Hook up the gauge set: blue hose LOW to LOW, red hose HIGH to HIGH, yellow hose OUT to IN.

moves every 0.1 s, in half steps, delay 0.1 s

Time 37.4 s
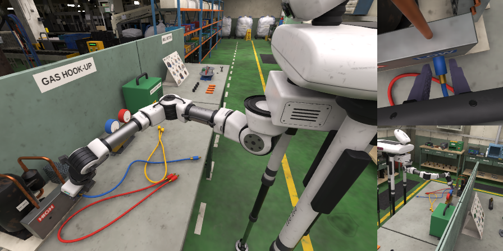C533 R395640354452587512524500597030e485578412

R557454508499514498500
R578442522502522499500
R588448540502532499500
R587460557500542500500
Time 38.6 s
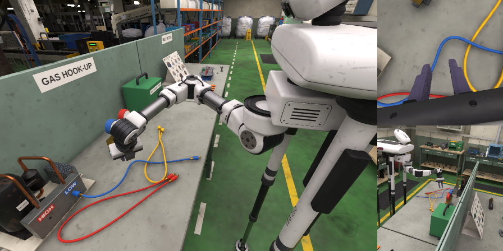C533 R440624388476587543588501547030e509564434

R567504580500550500500
R546504553499534498500
R519502521
hold
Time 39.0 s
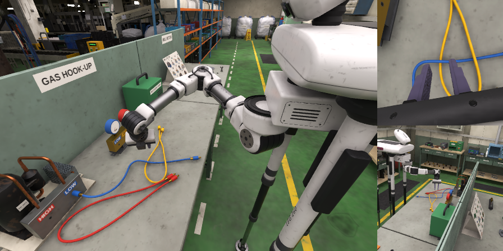C533 R453624404492587549599501515030e520557439

hold
hold
hold
R498500501
R498498501
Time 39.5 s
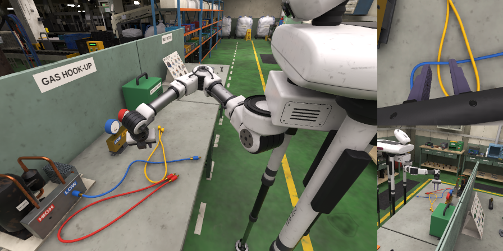C533 R454624404493587549599500514030e520557440

hold
hold
hold
R512508511494498500496
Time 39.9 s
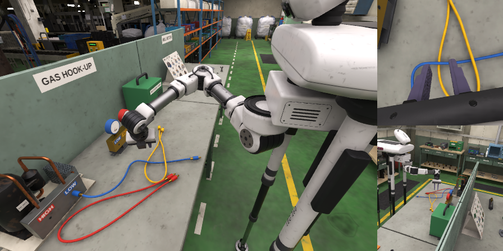C533 R454624404493587549599500514030e520557439

R527518521485496498500
R541526531478494496500
R547534538475494495500
R555546544471492494500
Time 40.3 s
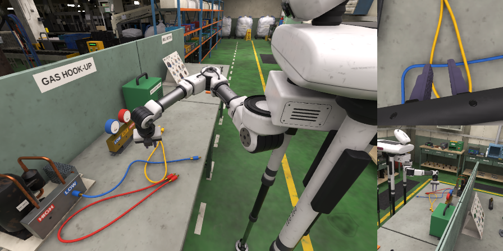C533 R460628409493592539598500518026e529560444

R555556544471492494500
R542564533478494496500
R524570518487496498500
R510568505
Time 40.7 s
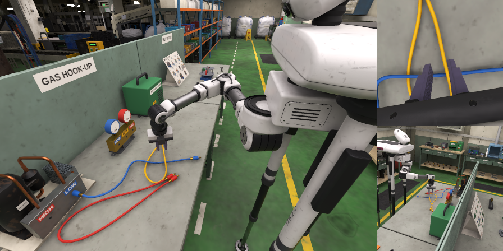C533 R470641417495598521597500523026e548569451

R503558501e496534501
R500542500e491528499
R500530500e496520499
hold
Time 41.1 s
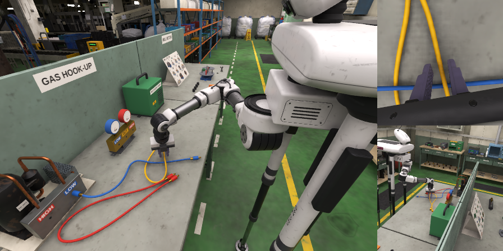C533 R470652418495598520597500523026e549576451

R500502500
hold
hold
R500500500500500500474
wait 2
